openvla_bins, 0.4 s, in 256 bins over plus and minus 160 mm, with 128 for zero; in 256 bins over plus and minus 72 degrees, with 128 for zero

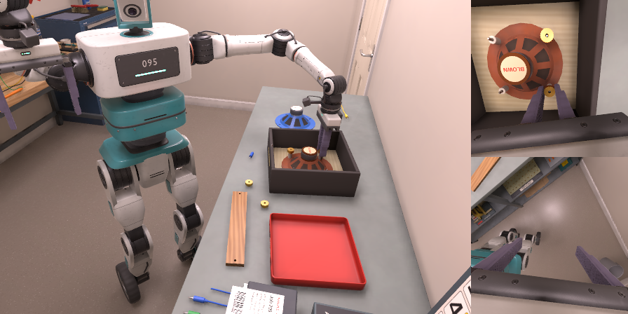R -447 -97 776, -2 83 55, -82 31 -48, 128. L 325 -23 1241, -2 83 55, -5 -55 83, 25. Base. Camera 717, 2 -83 -55

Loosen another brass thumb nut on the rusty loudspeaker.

128 128 128 128 128 128 255 128 128 128 130 52 78 26 128 128 128
